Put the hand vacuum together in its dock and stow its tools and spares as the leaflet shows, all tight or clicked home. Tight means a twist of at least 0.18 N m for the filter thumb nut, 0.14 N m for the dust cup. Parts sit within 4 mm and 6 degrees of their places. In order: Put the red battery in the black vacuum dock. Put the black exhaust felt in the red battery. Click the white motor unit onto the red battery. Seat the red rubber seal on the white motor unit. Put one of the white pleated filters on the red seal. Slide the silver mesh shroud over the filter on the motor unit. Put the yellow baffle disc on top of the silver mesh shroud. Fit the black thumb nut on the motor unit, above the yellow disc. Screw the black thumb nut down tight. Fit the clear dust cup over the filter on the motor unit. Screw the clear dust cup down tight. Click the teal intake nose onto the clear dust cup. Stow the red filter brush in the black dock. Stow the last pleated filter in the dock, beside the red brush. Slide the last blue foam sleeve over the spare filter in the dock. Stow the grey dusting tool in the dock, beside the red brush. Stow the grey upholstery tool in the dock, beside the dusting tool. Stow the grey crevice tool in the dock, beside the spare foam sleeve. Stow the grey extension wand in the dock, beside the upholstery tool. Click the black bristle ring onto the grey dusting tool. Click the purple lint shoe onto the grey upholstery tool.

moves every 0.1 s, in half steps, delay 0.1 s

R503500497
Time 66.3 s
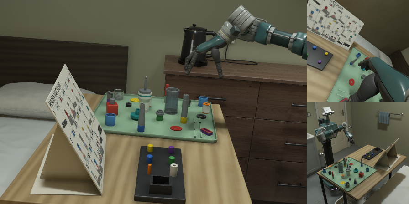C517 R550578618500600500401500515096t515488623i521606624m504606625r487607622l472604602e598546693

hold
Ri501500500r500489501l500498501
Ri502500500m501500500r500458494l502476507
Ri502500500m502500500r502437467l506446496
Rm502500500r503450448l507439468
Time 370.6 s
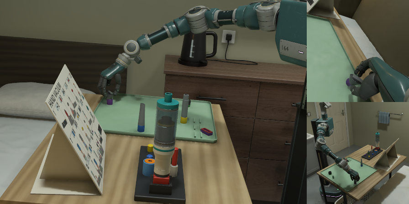C517 R460631707500600500413500450031t515523624i524569625m506569625r490541565l479539559e553544728

Rt500504500i500495500m500495500
R504498499t500505500i500495500m500495500
Rt500505500i500495500m500495500
Rt500505500i500495500m500495500
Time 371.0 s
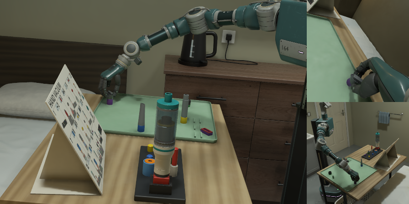C517 R460632706500600500413500451020t515528625i524563626m506562626r490541565l479539559e553545728

Rt500503499i500499499m500499499
Rt500508498i499497499m500497498r500500499l500501499
R504498499t501511496i499496498m500496497r500500497l501500497
Rt501510497l501500497
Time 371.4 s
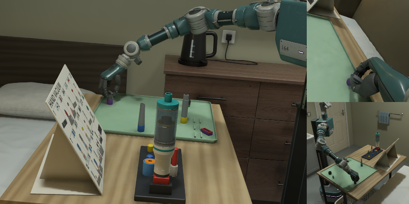C517 R460632707500600500413500451018t515529624i524562625m506562625r490541564l479539558e553545728

Rt501510497i499494498m500494498r500500497l501500497
Rr500500497l501500497
hold
Rr500501497l500500498
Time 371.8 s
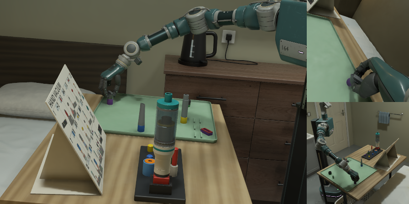C517 R460632706500600500413500450018t515529624i523562625m507561625r490541560l479539554e553545728

hold
Rr500501497l500501498
R504494499
hold
Rr500501499l500501499
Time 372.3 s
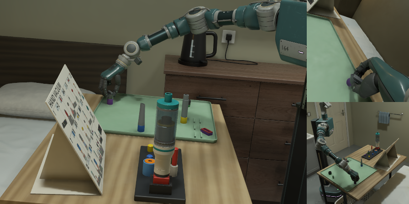C517 R460632707500600500413500451018t515529624i523562625m507561625r490542557l479540552e553545728

hold
hold
R506464494500504500500
R508430489500506500500
R514400477500508500500e522446532
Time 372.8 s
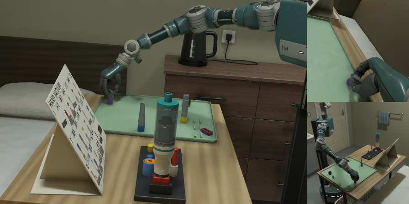C517 R460628706500600500412500452018t515529624i523562625m507561625r490542557l478541551e553544729

R522394463500510500500e520446531
R530396443500510500500
R537406427500510500500
R544422415500510500500
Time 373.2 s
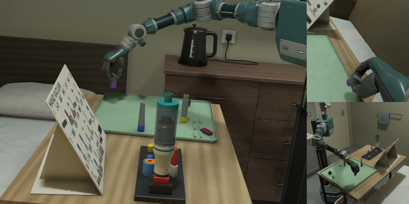C517 R464608698500600500410500457018t515529624i523562625m507561625r490542557l478541551e559533736

R548434407499512499500
R553450400499512499500
R554460396499512499500
R555470392500510500500
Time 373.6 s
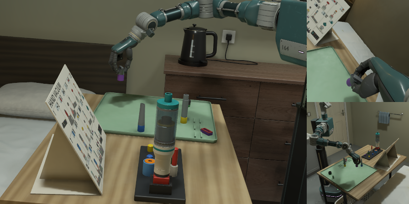C517 R474596680500600500406500465018t515529624i523562625m507561625r490542557l478541551e562530739

R557476390500510500500
R557486390500510500500
R557492390499510499500
R558498389499510499500
